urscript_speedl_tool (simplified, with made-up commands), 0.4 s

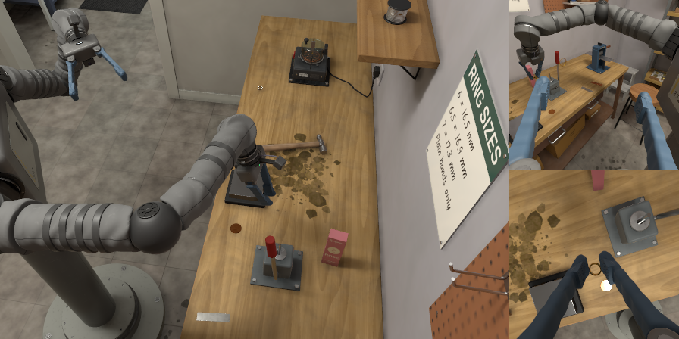R 44 969 675, 33 94 -11, -29 -1 -96, 17. L -418 741 884, 47 20 -86, -88 11 -46, 124. Camera 1174, 1 78 62, 100 -1 0

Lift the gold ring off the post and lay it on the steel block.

right: speedl(in_tool([-0.117, -0.204, -0.030, 0.23, -0.01, -0.59]), a=5)
right: rq_move(237)
left: speedl(in_tool([0.000, 0.000, 0.000, 0.00, 0.00, 0.00]), a=5)
left: rq_move(0)
